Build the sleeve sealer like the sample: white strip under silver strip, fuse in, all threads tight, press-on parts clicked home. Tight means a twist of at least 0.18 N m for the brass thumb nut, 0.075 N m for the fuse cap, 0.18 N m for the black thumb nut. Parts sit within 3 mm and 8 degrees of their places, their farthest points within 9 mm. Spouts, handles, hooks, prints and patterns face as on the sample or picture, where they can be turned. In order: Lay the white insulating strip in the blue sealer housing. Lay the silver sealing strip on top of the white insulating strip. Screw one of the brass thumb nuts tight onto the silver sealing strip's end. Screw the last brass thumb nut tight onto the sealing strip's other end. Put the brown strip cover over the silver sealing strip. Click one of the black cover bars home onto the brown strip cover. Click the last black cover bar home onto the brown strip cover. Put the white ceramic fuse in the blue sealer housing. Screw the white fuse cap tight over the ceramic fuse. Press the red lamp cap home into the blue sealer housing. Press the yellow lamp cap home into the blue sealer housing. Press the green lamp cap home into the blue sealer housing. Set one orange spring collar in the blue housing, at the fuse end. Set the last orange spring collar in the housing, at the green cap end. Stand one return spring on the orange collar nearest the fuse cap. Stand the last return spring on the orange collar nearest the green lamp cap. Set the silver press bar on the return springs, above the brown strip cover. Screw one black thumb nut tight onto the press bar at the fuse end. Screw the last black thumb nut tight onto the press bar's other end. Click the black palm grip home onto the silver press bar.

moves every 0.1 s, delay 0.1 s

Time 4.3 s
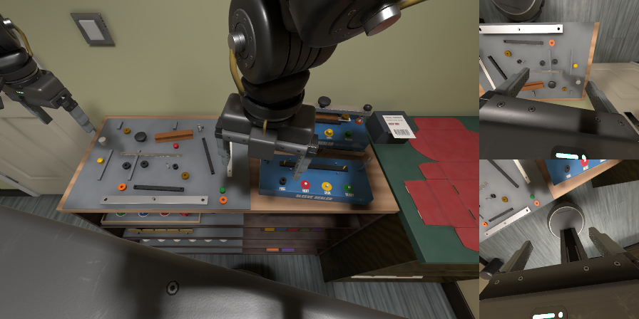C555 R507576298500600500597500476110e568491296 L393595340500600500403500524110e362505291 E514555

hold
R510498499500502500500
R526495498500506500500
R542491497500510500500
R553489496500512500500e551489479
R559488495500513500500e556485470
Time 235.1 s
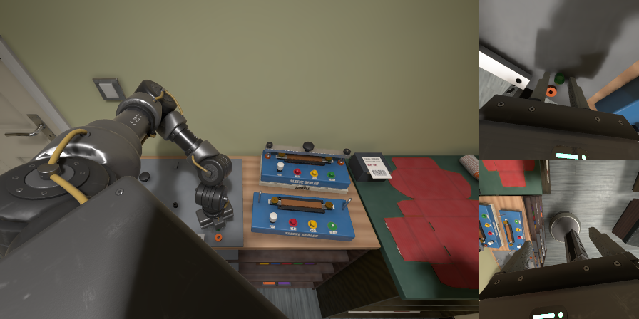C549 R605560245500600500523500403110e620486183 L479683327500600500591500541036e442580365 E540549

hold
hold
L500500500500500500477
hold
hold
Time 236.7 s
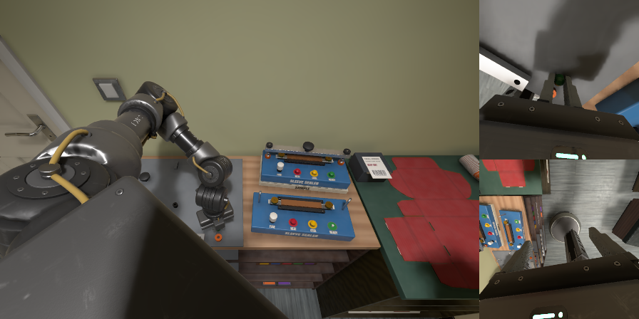C549 R605560245500600500523500403110e620486183 L479683328500600500591500541019e442579366 E540549

L525466499500509500500
L541470499500514501500
L551473499500517501500e559478504
L553474499500518501500
L553475499500518500500
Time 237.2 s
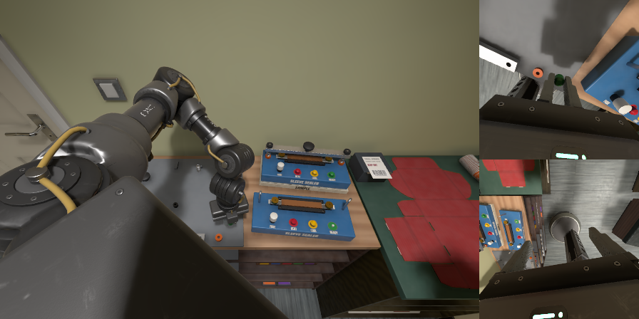C549 R605560245500600500523500403110e620486184 L496667327500600500598500522019e463568368 E540549

L553477499500519500500
L554483499500519499500
L555490499500520500500
L557496499500520500500e546493484
L558499498500520499500e544495482
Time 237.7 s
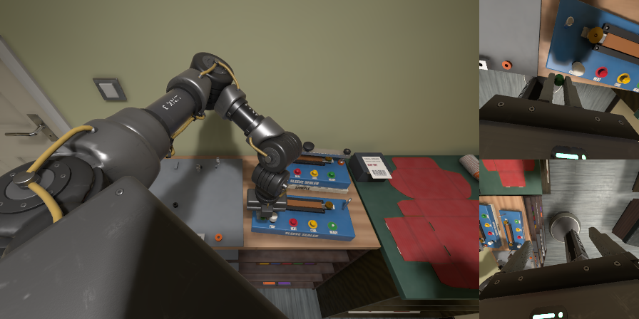C549 R605560245500600500523500403110e620486184 L523659327499600500599501488019e487562363 E540549

L559501499500519499500e543495480
L557503499500520499500
L556505499500520499500
L556506498500520499500
L557506499501519500500
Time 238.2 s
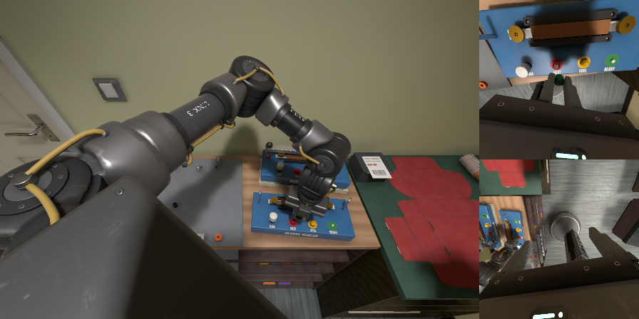C549 R605560245500600500523500403110e620486184 L552660326500600500589500455019e508561351 E540549

L556507499501519500500
L551508499500518499500
L542511499500515499500
L526516500501509499500
L510520500501504499500
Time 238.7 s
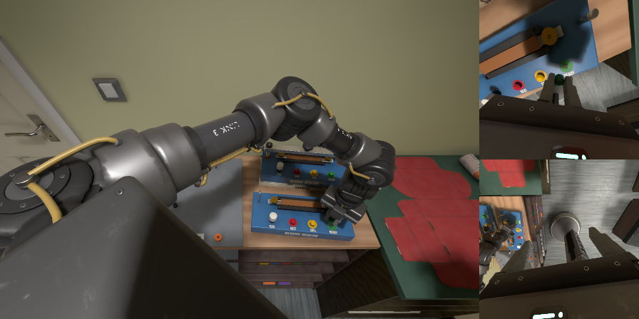C549 R605560245500600500523500403110e619486184 L577664325500600500572500431019e525565333 E540549

L500515502
hold
L499501501
hold
hold
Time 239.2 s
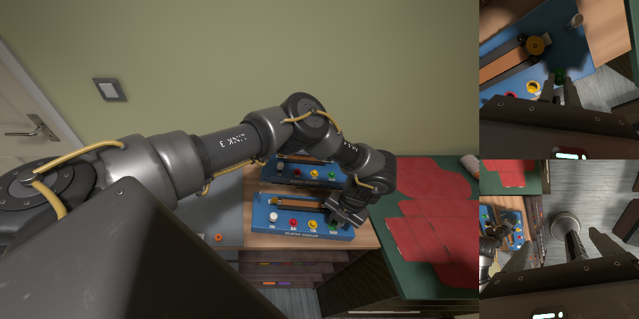C549 R605560245500600500523500403110e620486183 L578669325501600500571500429019e526568332 E540549

hold
L500502500
L500503500
L500503500
L501503500
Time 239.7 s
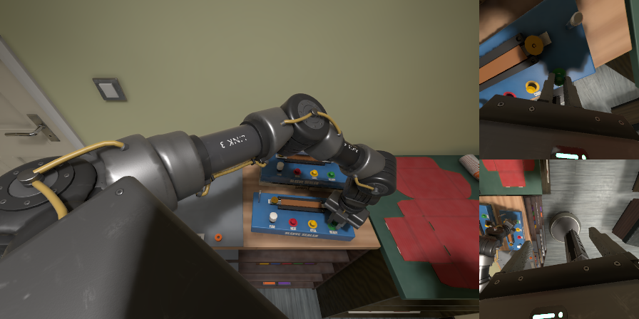C549 R605560245500600500523500403110e620486183 L578670325500600500571500429019e526568331 E540549

L500504500
L500505500
L500505500
L500505500
L500506500
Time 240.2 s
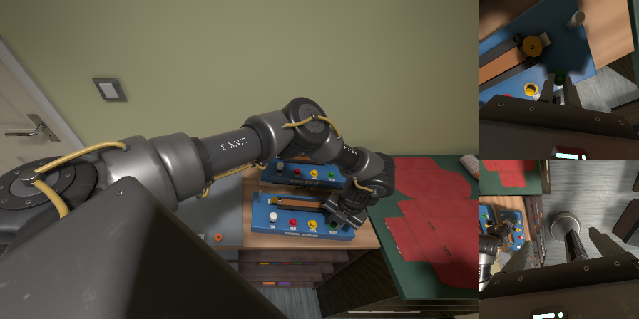C549 R605560245500600500523500403110e620486183 L579672325500600500571500429019e527570330 E540549

hold
L500500500
hold
hold
hold
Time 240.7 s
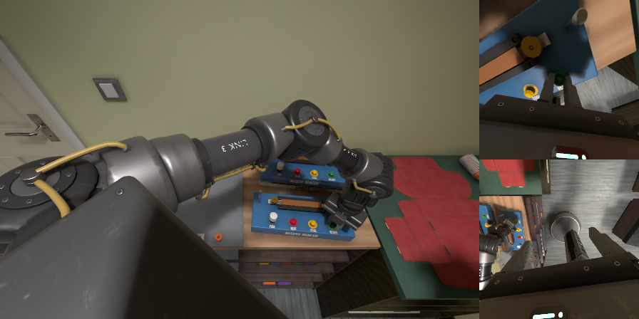C549 R605560245500600500523500403110e619486183 L579673325500600500571500429019e526570330 E540549

hold
hold
L500500500500500500510
L500500499500500500507
hold
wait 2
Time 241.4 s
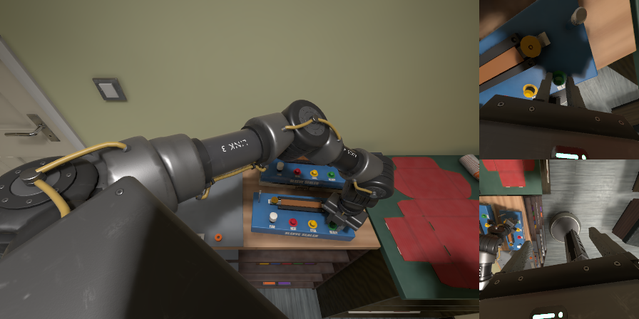C549 R605560245500600500523500403110e619486183 L579673325500600500571500429026e526570330 E540549

L500493500
L499485501
L500485501
L499493500
hold
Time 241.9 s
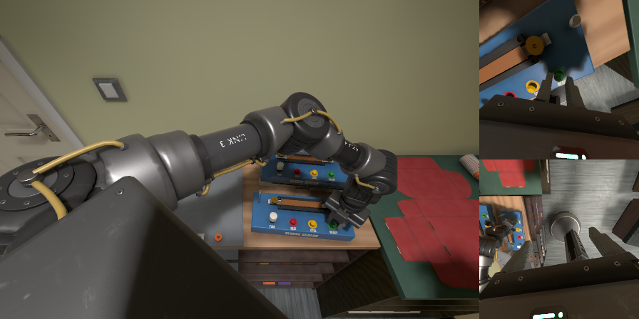C549 R605560245500600500523500403110e620486183 L579668325500600500571500429026e526567332 E540549

hold
L500500500500500501474
hold
hold
hold
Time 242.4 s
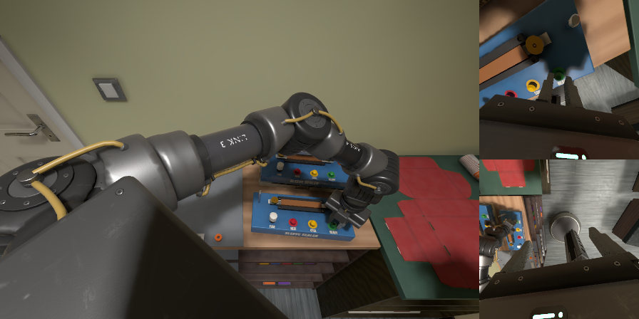C549 R605560245500600500523500403110e619486184 L578668325500600500571501429007e526567331 E540549

hold
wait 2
L500501500
L500503500
L500505500
L500505500
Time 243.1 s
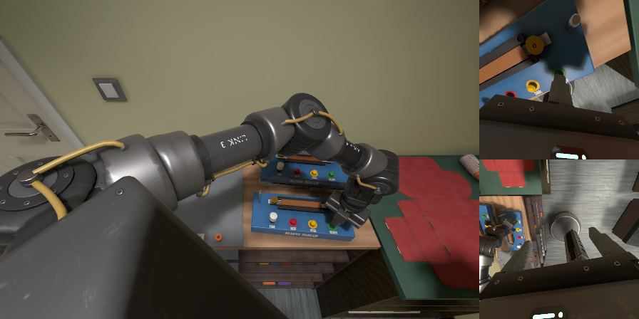C549 R605560245500600500523500403110e619486184 L579670325500600500571501429000e527568331 E540549

L500505500
L500508500
L500510500
L499512500499500500500
L499515500
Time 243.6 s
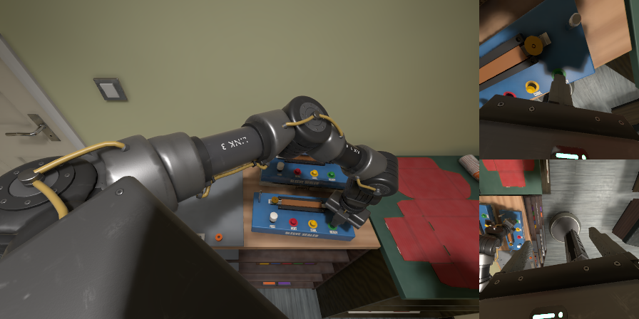C548 R605560245500600500523500403110e620486184 L579670326500600501571501429000e527569331 E540549

L499516500
L500517500
hold
hold
hold
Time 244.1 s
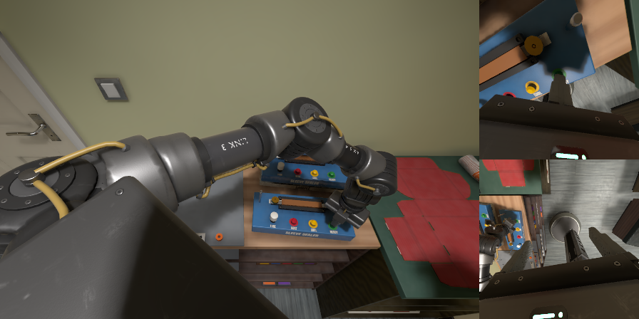C548 R605560246501600500523500403110e621486185 L580670327500600501571500429000e528569331 E540549

L495497500500499500500
L488479499500496500500
L472473499500491500500
L455479497500487500540
L444488495500485500500
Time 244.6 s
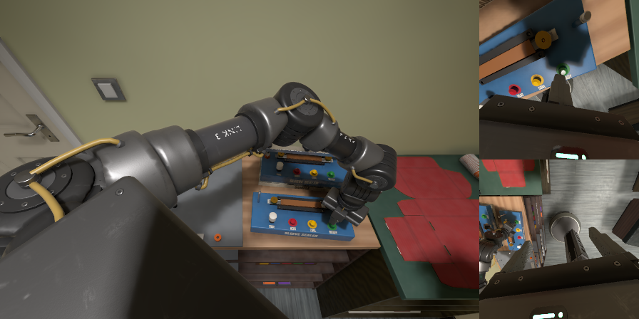C549 R605560245500600500523500403110e618486183 L570663325500600501576501435000e517563341 E540549

L443492495499484500500e462496534
L445494496499484500500
L445496497499484501500
L444497497500484501500
L444498496500484501500
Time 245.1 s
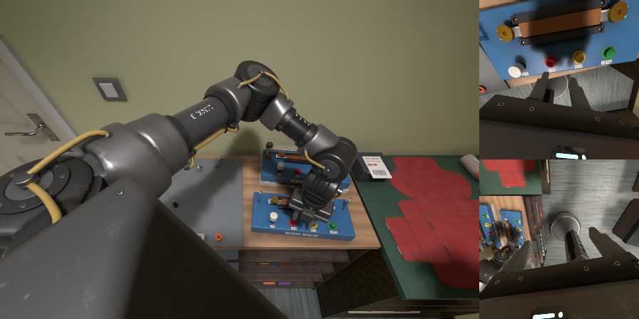C549 R605560245500600500523500403110e619486183 L540659323500600501592500461040e498562357 E540549

L443499495500484500500
L443500496499484500500
L443504496499484501500e462505515
L445507497500484501500
L446512496500484501500
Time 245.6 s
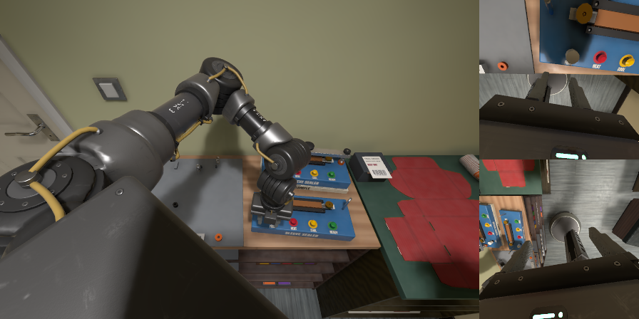C549 R605560245500600500523500403110e620486183 L515660321500600500599500486040e480565365 E540549

L447515496500485500500
L446517496500485500500
L448517497500486500500
L454517497499487500500
L461517497499489500500
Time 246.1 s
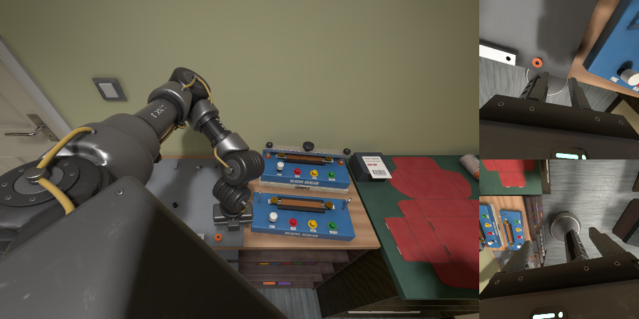C549 R605560245500600500523500403110e620486183 L489668320500600500599500512040e457575367 E540549

L475519498500493501500
L488519499500496501500
L497513500
Le498501500
hold
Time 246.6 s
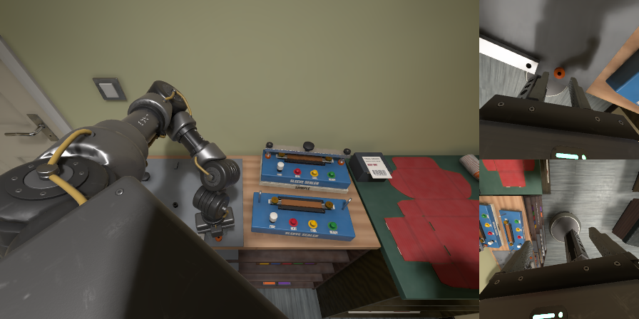C549 R605560245500600500523500403110e619486183 L480676319500600500598500521040e448580366 E540549

hold
hold
L500508499
L500515499
L500518500
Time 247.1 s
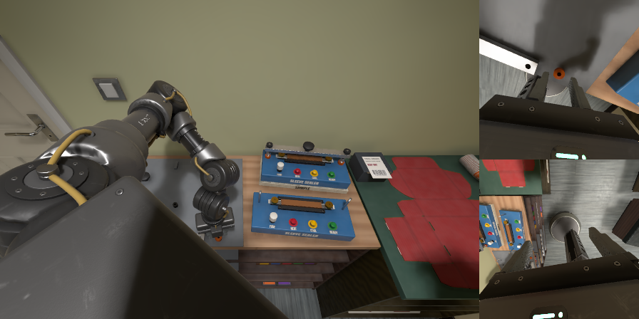C549 R605560245500600500523500403110e620486184 L480678319500600500598501521040e448582365 E540549

L500515500
L500510500
hold
L500501500
hold
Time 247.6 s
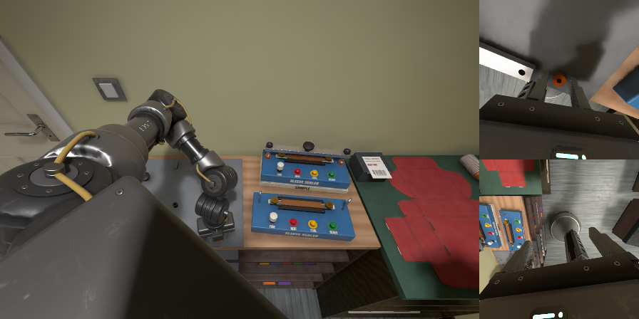C549 R605560245500600500523500403110e620486183 L480683319500600500598500521040e447585364 E540549

L500500500500500500478
L500500500
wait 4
L500500500500500500494
hold
hold
L502485501500499500500
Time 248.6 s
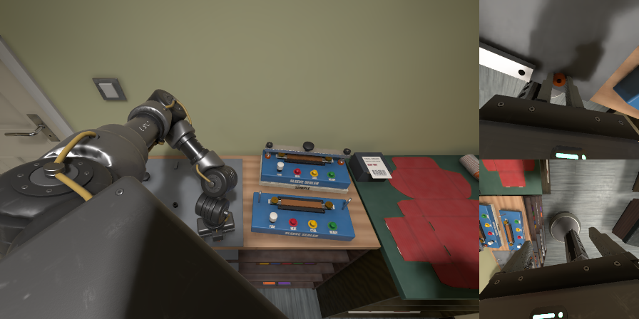C549 R605560245500600500523500403110e620486183 L480683319500600499598500521023e447585364 E540549

L506470504500497500500
L516462513500493500500e516467510
L527464522500488501500
L534465528500485501500
L536466529500484500500
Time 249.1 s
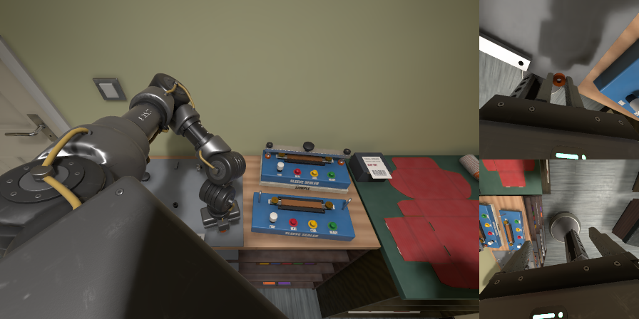C549 R605560245500600500523500403110e620486184 L488668325500600500594501533023e454570368 E540549

L536465529500484500500
L536466530500484500500
L537468530500484500500e515470502
L538472531500483499500e516474500
L537481529500484500500
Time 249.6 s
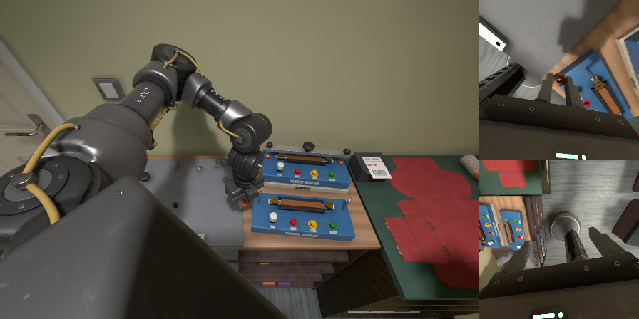C549 R605560245500600500523500403110e620486183 L506651340500600499582501558023e461555370 E540549

L532491526501486500500
L521506517501491500500
L508516508
L501514501
L499506500500500499500
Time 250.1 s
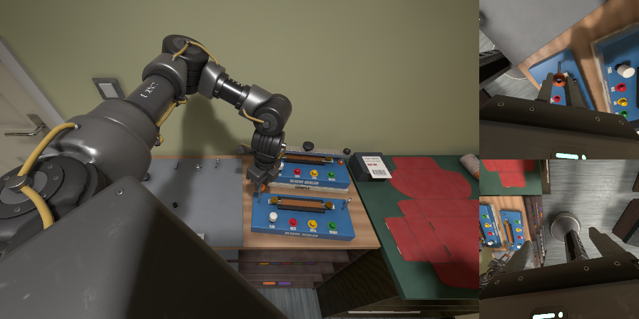C549 R605560245500600500523500403110e619486183 L517652349500600500571501571023e466556369 E540549

hold
hold
hold
L499501500
L498503500
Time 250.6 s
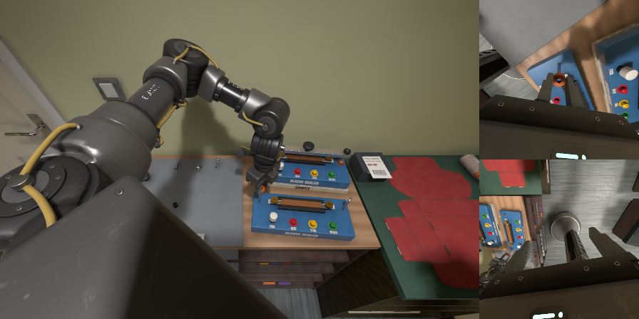C549 R605560245500600500523500403110e619486183 L517652349500600500571500571023e466556369 E540549

L498504500
L499505500
L500505500
L500505500
L500505500
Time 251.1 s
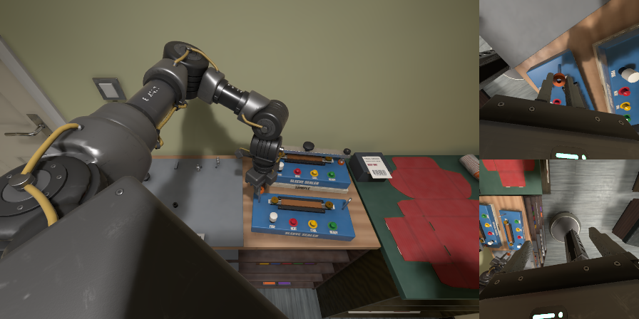C549 R605560245500600500523500403110e620486183 L516655349500600500571500571023e466558369 E540549

L500506500
L500506500
L500505500
L500505500
L500505500
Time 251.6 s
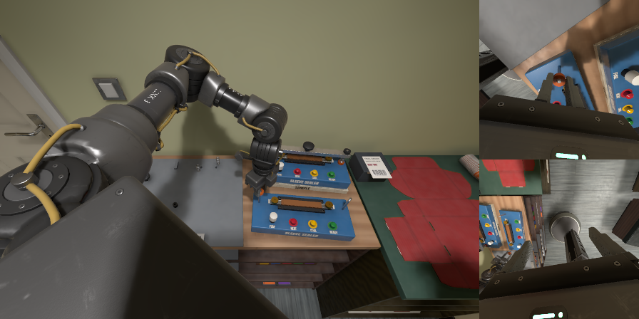C549 R605560245500600500523500403110e620486183 L516657349500600500571500571023e466560369 E540549

L500504500
hold
hold
hold
L500504500
L500510500
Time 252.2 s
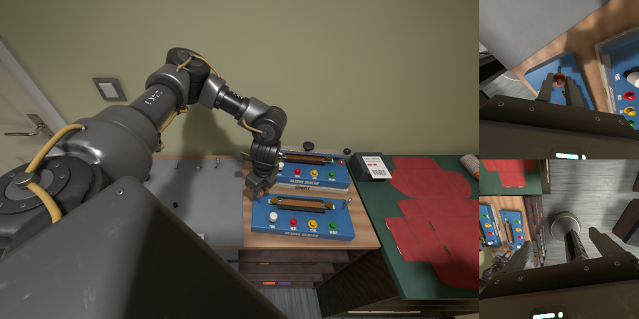C549 R605560245500600500523500403110e619486183 L516659349500600500571500571023e466561369 E540549

L500516500
L500518499
L500518500
L499518500
L500518500
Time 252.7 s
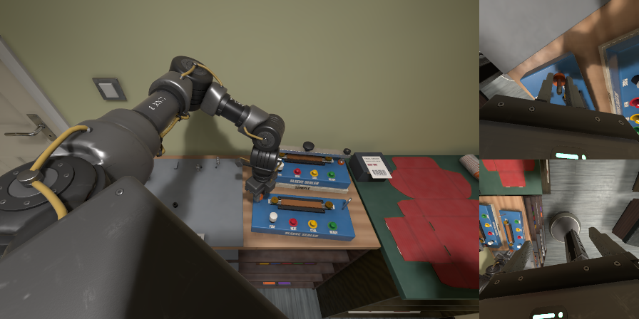C549 R605560245500600500523500403110e619486183 L516667349500600500571500571023e467567368 E540549

L499518499
L500514500
hold
hold
hold
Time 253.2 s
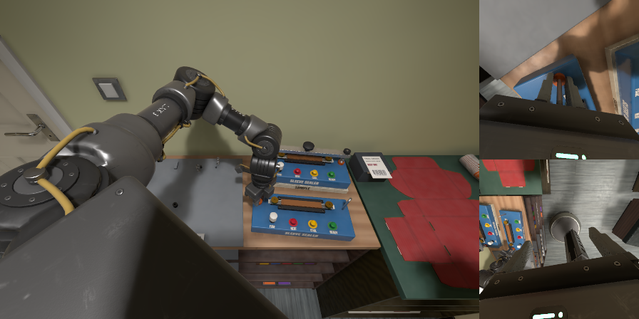C549 R605560245500600500523500403110e619486183 L516673349500600500571500571023e468571367 E540549

L500499500500500500510
L500500500500500500509
hold
hold
L500497500
L500484500
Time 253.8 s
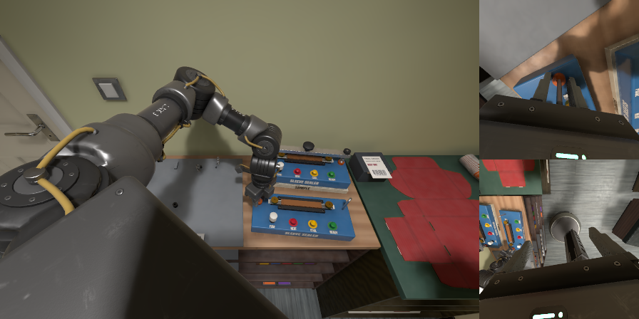C549 R605560245500600500523500403110e619486183 L516673349500600500571500571032e468571367 E540549

L500468500
L500454500
L497448499e494465505
L481458496500505501500e483470505
L464474494499510501508e467479505
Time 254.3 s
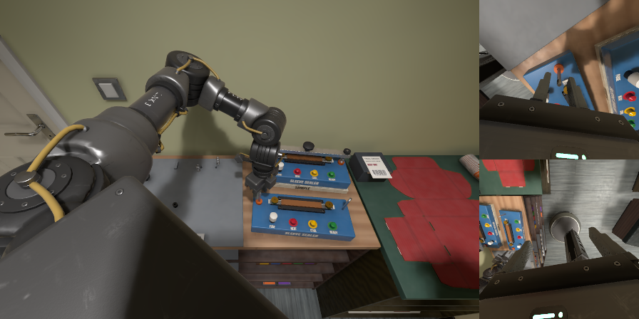C549 R605560245500600500523500403110e619486183 L516654349501600500571499570032e463558369 E540549

L450491493499514501500
L444500492500516500500
L442507491500517500500
L443510491500516500500
L444511490499516501500
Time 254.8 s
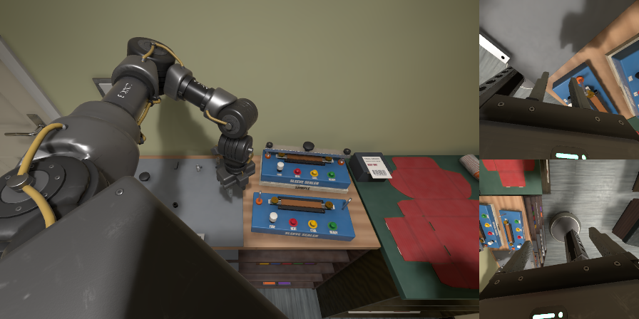C549 R605560245500600500523500403110e620486183 L490652345500600500587500550040e439557369 E540549

L444510490500516501500
L444510491500516500500
L444511491500516500500
L443511491500516500500
L443511491500516500500
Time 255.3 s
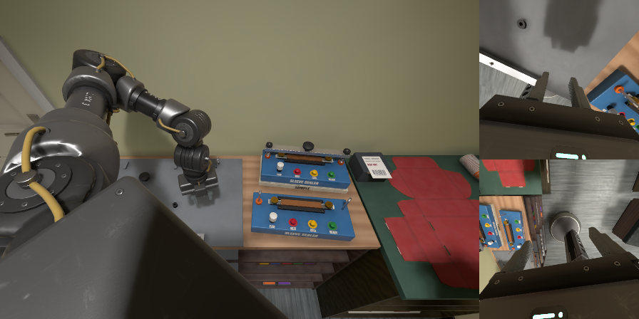C549 R605560245500600500523500403110e620486183 L462657341500600500597500524040e409560360 E540549

L443511491500516500500
L445510491500516500500
L444510491500516500500
L444510491500516500500
L444511491500516500500
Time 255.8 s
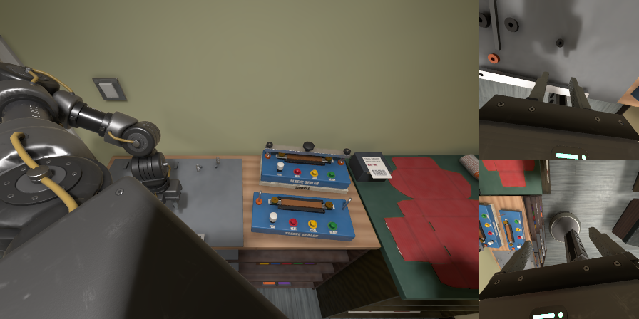C549 R605560245500600500523500403110e620486183 L433663336500600499600500497040e381557339 E540549

L444511491500517500500
L445510491500517500500
L444510491501516500500
L449511492501515500500e481489467
L458512494500513500500
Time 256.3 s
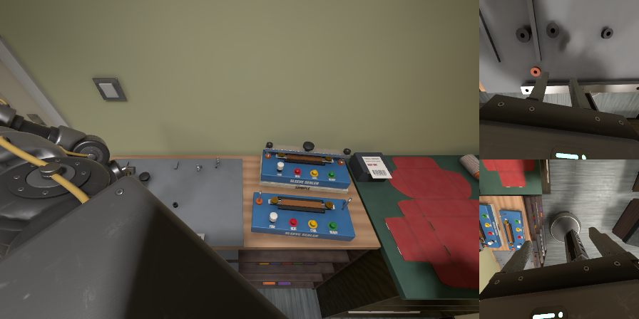C549 R605560245500600500523500403110e620486183 L405668332500600500595500469040e367549319 E540549

L473515497500509500500e498498496
L486517498e506502512
L496513499e507501513
L499505500
hold
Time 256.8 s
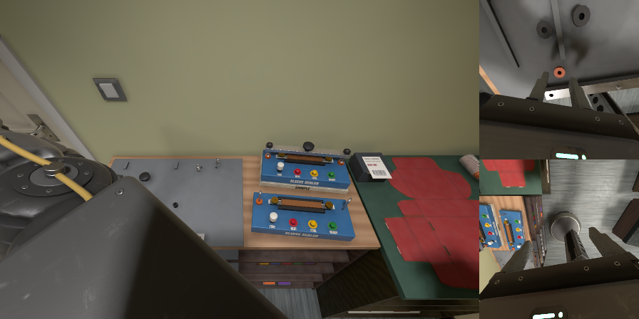C549 R605560245500600500523500403110e620486183 L395675330500600500591500460040e368549321 E540549

hold
hold
hold
L501510501
L502518501e513510522
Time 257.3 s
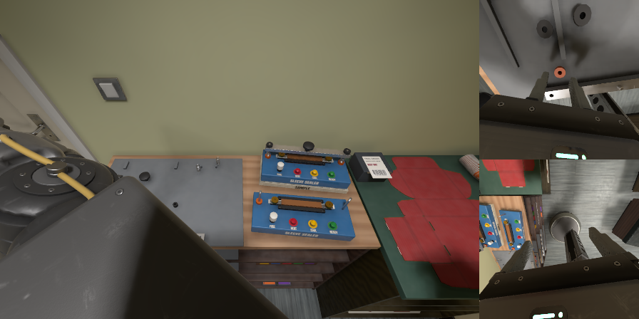C549 R605560245500600500523500403110e620486184 L395675330500600500592500460040e369550322 E540549

L501520501e515511525
L500516500e513510521
L500510499e508506512
L500504499e504503506
L500501500
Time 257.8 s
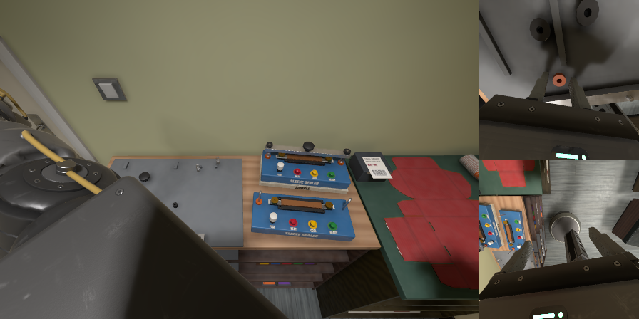C549 R605560245500600500523500403110e620486183 L395683330499600500592500460040e374554330 E540549

hold
hold
L500500500500501500478
hold
hold
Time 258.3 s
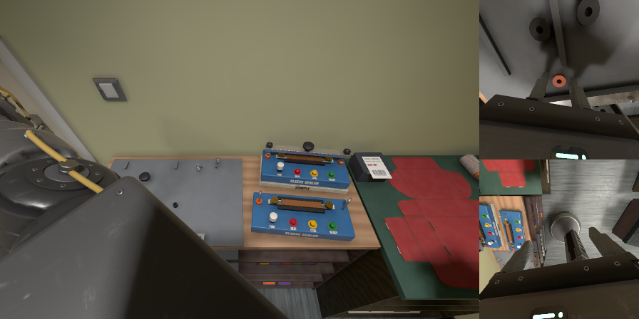C549 R605560245500600500523500403110e620486183 L395683330500600500591500459029e374554331 E540549

hold
hold
L501500500500500500493
L501500500500500500504
hold
hold
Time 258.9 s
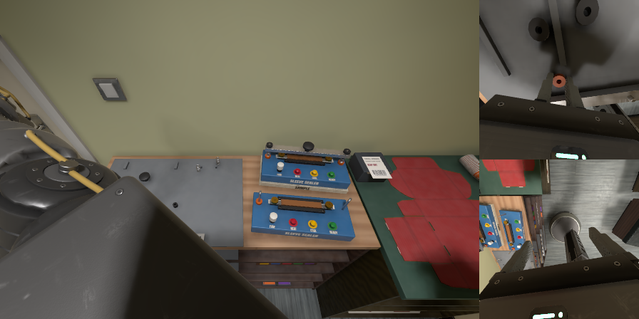C549 R605560245500600500523500403110e620486183 L395683330500600500591500459024e374554331 E540549

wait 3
L503487501
Re500500499 L510475504e491484488
L526475511500502500500
L542485517500504500500
L553492522500504500500
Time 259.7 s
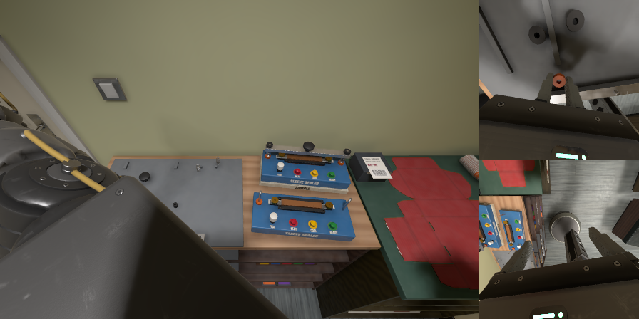C548 R605560245500600500523500403110e620486184 L402676333500600500591500457024e374551330 E540549

L553495523499504501500
L554496524499504500500
L553496523500504500500
L553495522500504500500
L554495521500504500500
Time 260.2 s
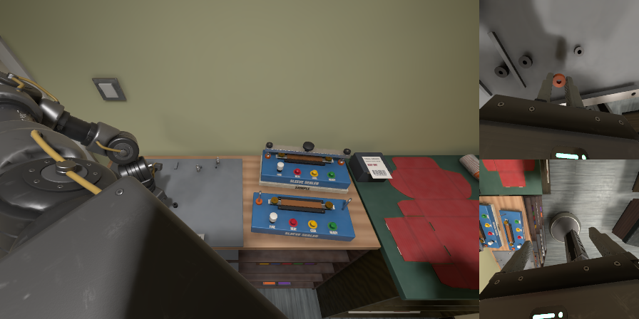C549 R605560245500600500523500403110e620486183 L429673344500600500587500451024e386561343 E540549

L554495522500504500500
L553496522500504500500e544513530
L554496523500504500500
L553495522501504500500
L548495519500503500500
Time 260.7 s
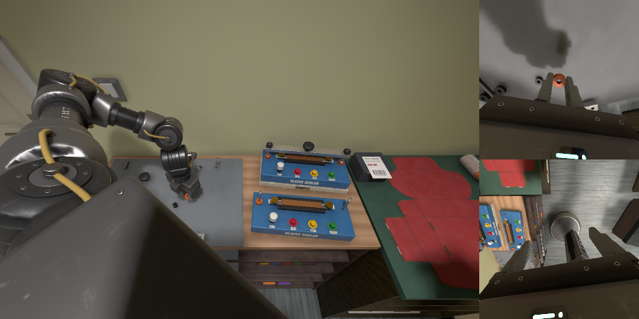C549 R605560245500600500523500403110e619486183 L456671355500600499584500445024e407567358 E540549

L542496517500503500500
L533497514500503500500
L524498510
L514498506
hold
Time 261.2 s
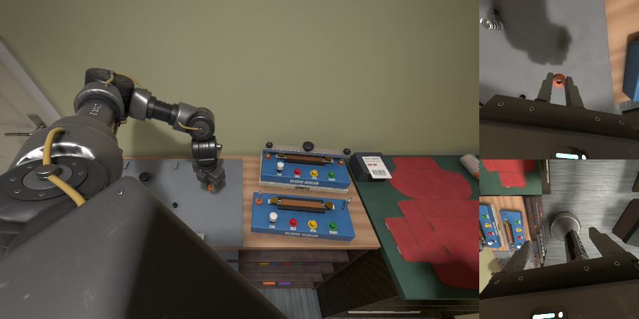C549 R605560245500600500523500403110e619486183 L474669363499600500581500442024e421570364 E540549

hold
hold
hold
B500500499
B500500489
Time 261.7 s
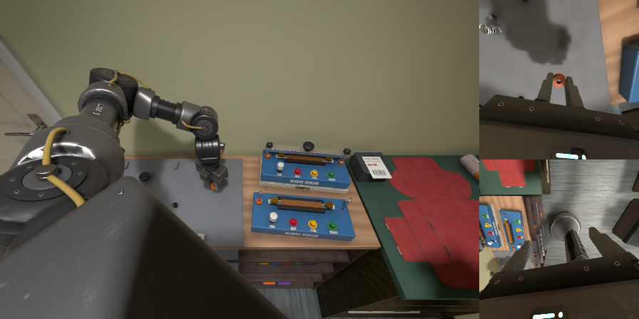C549 R605560245500600500523500403110e620486183 L474669363500600500581500442024e421570364 E540549

B500500472
R501500498 L502500499 B500500455
B500500446
L503499499 B500500444
B500500454
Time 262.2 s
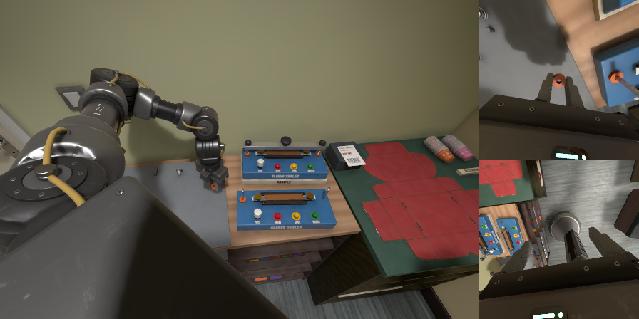C549 R605560245500600500523500403110e619486183 L474669363499600500581500442024e422570364 E540549

B500500471
L497501501
R496499503 L496501501
hold
hold
